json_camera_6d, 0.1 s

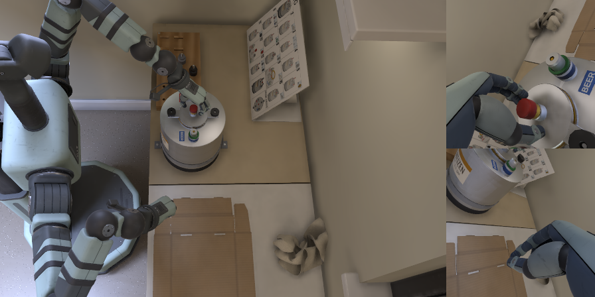R -169 179 1237, -9 40 91, 73 -60 33, 0, tips 13 37 104, 14 46 105, 5 37 57, -8 35 50. L -93 -126 1389, -10 39 92, -94 -33 3, 42, tips 13 -12 105, 20 -66 105, 5 -67 105, -8 -34 55. Base. Camera 2264, 9 -40 -91
{"right": {"position": [-0.169, 0.179, 1.237], "rotation": [-0.675, -0.698, 0.239, 0.733, -0.596, 0.330], "gripper": 0.000, "thumb": [0.013, 0.037, 0.104], "index": [0.014, 0.046, 0.105], "middle": [0.005, 0.037, 0.057], "ring": [-0.008, 0.035, 0.050]}, "left": {"position": [-0.093, -0.126, 1.389], "rotation": [-0.316, 0.861, -0.399, -0.943, -0.331, 0.033], "gripper": 0.042, "thumb": [0.013, -0.012, 0.105], "index": [0.020, -0.066, 0.105], "middle": [0.005, -0.067, 0.105], "ring": [-0.008, -0.034, 0.055]}, "base": [0.000, 0.000, 0.000]}

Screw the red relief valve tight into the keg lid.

{"right": {"position": [-0.169, 0.179, 1.237], "rotation": [-0.675, -0.698, 0.240, 0.733, -0.595, 0.330], "gripper": 0.000, "thumb": [0.013, 0.039, 0.103], "index": [0.014, 0.044, 0.104], "middle": [0.005, 0.037, 0.057], "ring": [-0.008, 0.035, 0.050]}, "left": {"position": [-0.092, -0.125, 1.386], "rotation": [-0.316, 0.861, -0.399, -0.943, -0.331, 0.033], "gripper": 0.036, "thumb": [0.013, -0.016, 0.105], "index": [0.019, -0.062, 0.105], "middle": [0.005, -0.063, 0.105], "ring": [-0.008, -0.034, 0.055]}, "base": [0.000, 0.000, 0.000]}
